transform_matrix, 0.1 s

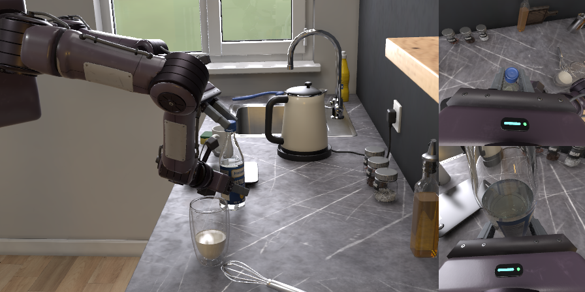R 571 -227 50, 85 6 -52, 8 -100 0, 65. L 562 -225 237, 32 -74 -59, -92 -40 0, 30. Camera -280 -1250 621, 59 74 -32, 78 -63 -4
right matrix: 0.521 0.075 0.850 0.571 0.041 -0.997 0.063 -0.227 0.852 0.002 -0.523 0.050; gripper: 0.065
left matrix: 0.239 -0.917 0.320 0.562 -0.541 -0.399 -0.740 -0.225 0.806 0.004 -0.591 0.237; gripper: 0.030

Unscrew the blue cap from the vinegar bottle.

right matrix: 0.527 0.074 0.847 0.570 0.042 -0.997 0.061 -0.226 0.849 0.004 -0.528 0.050; gripper: 0.055
left matrix: 0.334 -0.824 0.458 0.563 -0.485 -0.567 -0.666 -0.226 0.808 0.000 -0.589 0.237; gripper: 0.000
